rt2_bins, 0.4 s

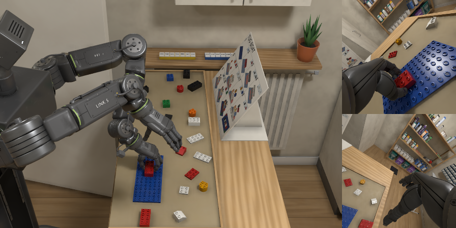R 535 -11 331, 0 0 -100, 100 0 0, 81, tips 13 -10 103, 18 89 104, 3 90 105, -11 90 102, -24 88 86. L 445 151 31, 1 0 -100, -98 -21 -1, 25, tips 12 -19 104, 19 -57 105, 4 -57 104, -9 -36 47, -18 -35 43. Base. Camera 772 -877 1172, -18 75 -64, 97 25 1

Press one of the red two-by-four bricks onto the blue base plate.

0 129 128 128 128 128 128 0 128 128 128 128 128 128 128 128 128 128 128 128 128 128 128 128 128 136 128 128 128 172 125 155 138 129 114 132 127 116 132 128 128 128 128 128 128 128 128 128
